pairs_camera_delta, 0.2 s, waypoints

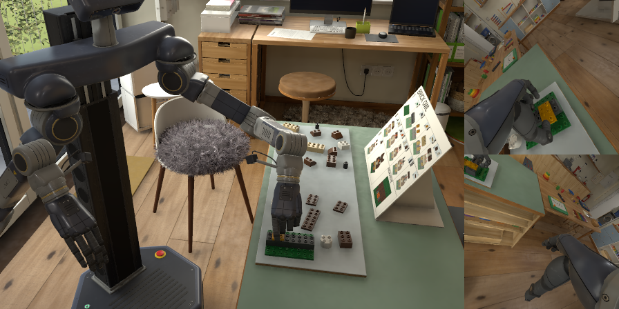R -331 214 1018, 0 86 51, 76 33 -55, 96, tips 15 -12 123, 21 106 124, 4 106 125, -13 107 122, -28 104 102. L 124 207 1188, 1 85 52, 17 -51 84, 33, tips 16 -13 109, 16 -79 110, 6 -43 67, -10 -42 58, -22 -41 53. Base. Camera 1601, 0 -86 -51

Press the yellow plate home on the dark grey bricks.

R: position x=+0 y=+1 z=+0 | L: position x=-3 y=+16 z=-25 rotation rx=+0.0 ry=+0.1 rz=+0.0 grip=+1 thumb thumb_x=-1 thumb_y=+0 thumb_z=+1 index index_x=+0 index_y=+0 index_z=+0 middle middle_x=+0 middle_y=+0 middle_z=+6 ring ring_x=+0 ring_y=+1 ring_z=+6 little little_x=+1 little_y=+1 little_z=+5 | base forward=+0 left=+0 turn_left=+0.0
